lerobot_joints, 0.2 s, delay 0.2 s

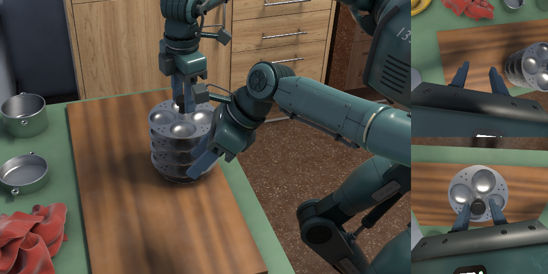R joints 103 2 -93 56 -77 95 -151, 540 15 968, 0 1 -100, -43 90 1, 40. L joints 121 54 -115 113 -100 60 51, 529 212 970, 56 -12 -82, -21 -98 -1, 44. Torso joints 297. Base. Camera 581 986 1611, -7 -79 -60, -100 9 0
{"right_j1.pos": 103.5, "right_j2.pos": 1.7, "right_j3.pos": -92.8, "right_j4.pos": 56.1, "right_j5.pos": -77.2, "right_j6.pos": 95.3, "right_j7.pos": -150.9, "right_grip.pos": 37, "left_j1.pos": 121.3, "left_j2.pos": 53.8, "left_j3.pos": -115.3, "left_j4.pos": 113.5, "left_j5.pos": -100.2, "left_j6.pos": 59.6, "left_j7.pos": 51.3, "left_grip.pos": 40, "t1.pos": 296.9, "forward.pos": 0.0, "left.pos": 0.0, "turn_left.pos": 0.0}

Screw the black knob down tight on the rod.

{"right_j1.pos": 104.2, "right_j2.pos": 1.7, "right_j3.pos": -94.1, "right_j4.pos": 56.5, "right_j5.pos": -76.2, "right_j6.pos": 94.5, "right_j7.pos": -118.0, "right_grip.pos": 0, "left_j1.pos": 121.3, "left_j2.pos": 53.9, "left_j3.pos": -115.3, "left_j4.pos": 113.5, "left_j5.pos": -100.2, "left_j6.pos": 59.6, "left_j7.pos": 51.3, "left_grip.pos": 40, "t1.pos": 296.9, "forward.pos": -0.1, "left.pos": -0.2, "turn_left.pos": 0.0}
